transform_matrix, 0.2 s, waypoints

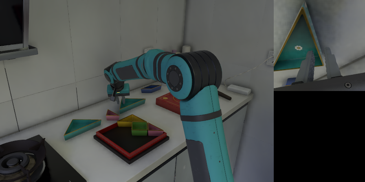R 910 11 35, 39 -25 -89, 40 91 -8, 20. Camera -181 382 587, 85 -36 -39, -39 -92 0
matrix: -0.827 0.403 0.392 0.910 0.325 0.912 -0.251 0.011 -0.458 -0.080 -0.885 0.035; gripper: 0.020

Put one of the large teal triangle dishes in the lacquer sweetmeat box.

matrix: -0.828 0.402 0.390 0.910 0.324 0.912 -0.252 0.012 -0.457 -0.082 -0.886 0.044; gripper: 0.000
